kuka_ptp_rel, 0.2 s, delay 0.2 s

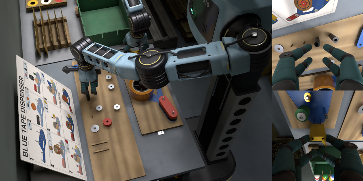R joints 97 39 -130 133 -109 80 -83, 292 -205 113, 0 -34 -94, 100 1 0, 30, tips 19 -23 130, 19 23 131, -19 6 126, -19 -6 126. L joints 75 -9 -101 46 -95 73 -48, 511 -61 83, 0 0 -100, -26 -97 0, 25, tips 19 20 131, 19 -20 131, -19 -21 131, -19 20 131. Torso joints 832. Base. Camera 525 728 1063, -15 -59 -79, -97 26 -1

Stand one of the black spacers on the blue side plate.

R: PTP_REL {A1 -1.02, A2 0.50, A3 0.49, A4 -0.17, A5 -0.81, A6 0.45, A7 -0.47}
R: GRIP(14.8)
L: PTP_REL {A1 -0.74, A2 -0.44, A3 -0.26, A4 -1.15, A5 -0.18, A6 -0.60, A7 -0.55}
L: GRIP(24.4)
SET_torso({t1 -0.9})
